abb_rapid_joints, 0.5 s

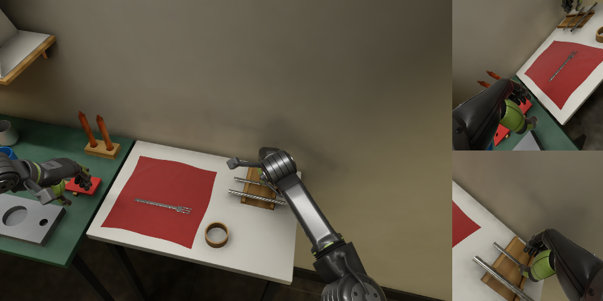R joints 89 21 -80 63 -118 63 -145, 691 -105 919, 7 1 -100, 98 16 7, 27, tips 15 26 125, 21 67 125, 4 68 125, -12 68 122, -28 71 110. L joints 92 78 -73 113 84 -73 22, 461 335 972, -1 0 -100, -97 24 1, 40, tips 15 -20 124, 21 -74 126, 4 -75 125, -12 -75 122, -28 -77 109. Torso joints 312. Base. Camera 127 -118 1666, 63 14 -76, 26 -97 3
T_ROB_R: MoveAbsJ [89.0,21.1,-79.9,62.5,-118.0,63.4,-144.6], vmax, fine, tool0;
T_ROB_R: g_MoveTo 27.0;
T_ROB_R: Set_thumb [15.3,25.6,124.6];
T_ROB_R: Set_index [21.1,67.4,125.0];
T_ROB_R: Set_middle [3.9,67.8,125.2];
T_ROB_R: Set_ring [-12.4,68.2,121.7];
T_ROB_R: Set_little [-27.9,70.8,109.6];
T_ROB_L: MoveAbsJ [92.1,77.5,-72.8,112.7,84.5,-73.3,22.4], vmax, fine, tool0;
T_ROB_L: g_MoveTo 40.0;
T_ROB_L: Set_thumb [14.7,-19.5,124.3];
T_ROB_L: Set_index [20.9,-74.3,125.6];
T_ROB_L: Set_middle [4.1,-74.7,124.9];
T_ROB_L: Set_ring [-12.4,-74.8,121.7];
T_ROB_L: Set_little [-27.5,-76.7,109.0];
Set_torso [311.6];
Set_base [0.0,0.0,0.0];

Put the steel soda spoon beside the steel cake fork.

T_ROB_R: MoveAbsJ [88.7,21.5,-79.8,61.6,-117.7,62.6,-145.8], vmax, fine, tool0;
T_ROB_R: g_MoveTo 27.1;
T_ROB_R: Set_thumb [15.3,25.5,123.8];
T_ROB_R: Set_index [21.1,67.3,125.0];
T_ROB_R: Set_middle [3.9,67.9,125.1];
T_ROB_R: Set_ring [-12.4,68.2,121.6];
T_ROB_R: Set_little [-27.9,71.0,109.6];
T_ROB_L: g_MoveTo 40.3;
T_ROB_L: Set_thumb [14.7,-19.2,124.3];
T_ROB_L: Set_index [20.9,-74.7,124.9];
T_ROB_L: Set_middle [4.1,-75.3,124.2];
T_ROB_L: Set_ring [-12.5,-74.6,121.7];
T_ROB_L: Set_little [-27.4,-76.6,109.0];
Set_base [0.1,0.0,0.0];
